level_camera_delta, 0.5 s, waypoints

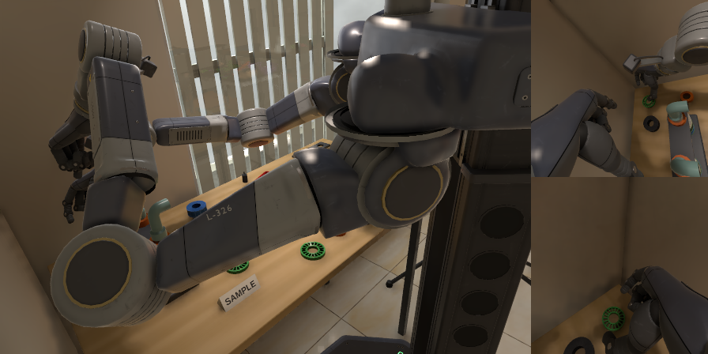R -455 409 641, -15 84 -53, -96 1 29, 43, tips 15 7 119, 15 86 120, 6 43 74, -10 41 66, -21 39 60. L -318 251 538, 0 100 0, 94 0 -33, 72, tips 15 12 123, 16 -105 124, 6 -44 74, -10 -40 66, -21 -39 60. Base. Camera 534, -4 46 89, 100 9 0

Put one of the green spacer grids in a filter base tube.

R470588491493503503499t500500500i500500500m500500500r500500500l500500500 L500500500500500500499t500500500i500500500m501500501r500500500l500500500 B500500500
